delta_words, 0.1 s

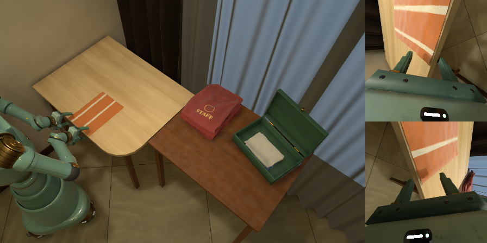R -581 1583 917, 50 65 58, 43 -76 49, 67. L -703 1584 1022, 50 65 58, -42 76 -49, 67. Base. Camera 1615, 1 84 54, 100 -2 0

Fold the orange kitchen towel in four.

R down 3 L right 1 down 3 B500500500
